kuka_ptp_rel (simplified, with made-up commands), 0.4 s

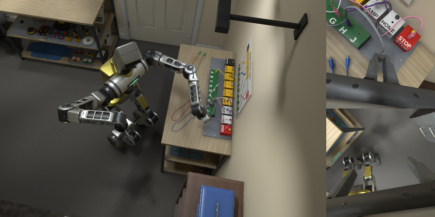R joints -7 126 31 107 -49 97 -148, 339 -318 335, 0 0 -100, 0 -100 0, 110. L joints 90 20 -92 68 -122 99 107, 601 203 135, 28 49 -82, 87 -49 1, 12. Torso joints 323. Base. Camera 836 -627 1634, -30 39 -87, 77 64 3

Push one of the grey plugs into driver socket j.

R: PTP_REL {A1 -0.05, A2 0.00, A3 -0.01, A4 -0.04, A5 -0.01, A6 -0.01, A7 -0.04}
L: PTP_REL {A1 -0.97, A2 16.99, A3 -9.20, A4 23.47, A5 -16.23, A6 -4.52, A7 2.97}
L: GRIP(0.0)
